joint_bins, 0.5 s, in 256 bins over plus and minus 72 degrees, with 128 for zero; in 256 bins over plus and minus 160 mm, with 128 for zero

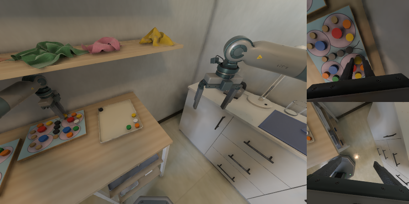R joints 106 53 -88 117 -75 98 -115, 515 -270 240, 0 0 -100, 0 -100 0, 128. L joints 68 64 -61 70 -102 95 -68, 611 630 58, -1 0 -100, 95 32 -1, 31. Torso joints 631. Base. Camera 140 2 585, 76 1 -65, 1 -100 0

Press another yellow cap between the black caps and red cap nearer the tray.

128 128 128 128 128 128 128 255 128 128 128 128 128 128 128 0 128 128 128 128
